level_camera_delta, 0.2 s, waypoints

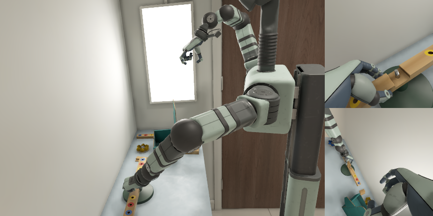R 115 188 1060, 0 100 0, -98 0 -21, 29, tips 13 11 91, 14 68 92, 5 37 62, -8 34 55. L -173 659 839, 4 89 46, 100 -1 -8, 30, tips 13 -17 104, 20 -59 105, 6 -60 105, -9 -37 47. Base. Camera 720, -3 34 94, 100 8 0

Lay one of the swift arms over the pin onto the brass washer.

R500500500500500500500t500500500i500500500m500500500r500500499 L513501499500500500485t504468489i498518494m499514495r500500500 B500500500
